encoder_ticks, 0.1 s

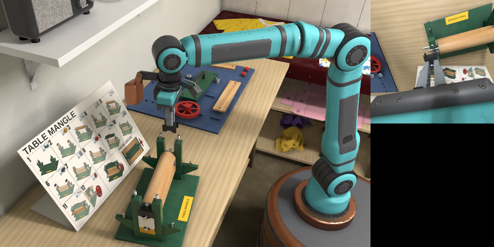R joints -33 8 83 0 89 27, 631 365 251, 0 -1 -100, -10 100 -1, 9. Base. Camera 299 1205 934, 25 -75 -61, -94 -33 1
1676,2137,2995,2045,3060,2358,9,0,0,2048

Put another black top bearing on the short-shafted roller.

1670,2142,2995,2049,3052,2351,0,0,0,2048
